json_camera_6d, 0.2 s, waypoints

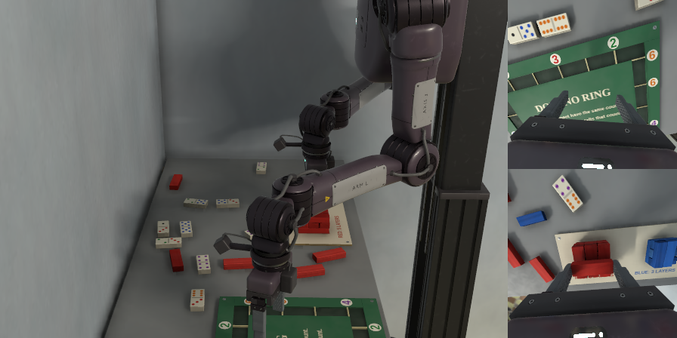R 147 76 1614, 0 91 41, 2 -41 91, 74. L 28 273 1187, 0 91 41, 36 -39 85, 90. Base. Camera 813, 0 -91 -41
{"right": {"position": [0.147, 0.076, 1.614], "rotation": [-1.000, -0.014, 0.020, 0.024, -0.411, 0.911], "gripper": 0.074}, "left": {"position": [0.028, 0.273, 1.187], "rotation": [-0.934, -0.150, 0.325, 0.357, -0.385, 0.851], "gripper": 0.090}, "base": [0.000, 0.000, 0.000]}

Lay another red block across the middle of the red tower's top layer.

{"right": {"position": [0.146, 0.082, 1.617], "rotation": [-1.000, -0.014, 0.020, 0.024, -0.411, 0.911], "gripper": 0.064}, "left": {"position": [0.028, 0.273, 1.187], "rotation": [-0.934, -0.150, 0.325, 0.357, -0.385, 0.851], "gripper": 0.090}, "base": [0.000, 0.000, 0.000]}
